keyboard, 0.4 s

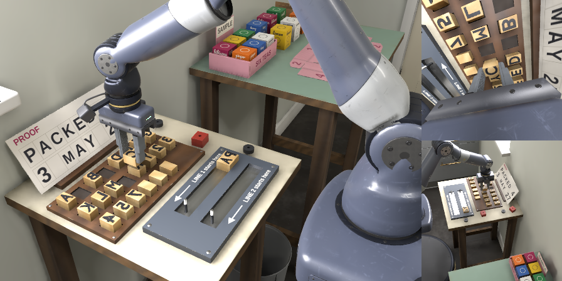R -174 544 738, 0 100 0, -86 0 51, 33. Base. Camera 607, -1 57 82, 100 1 0

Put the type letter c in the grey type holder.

> d89 s2 x8
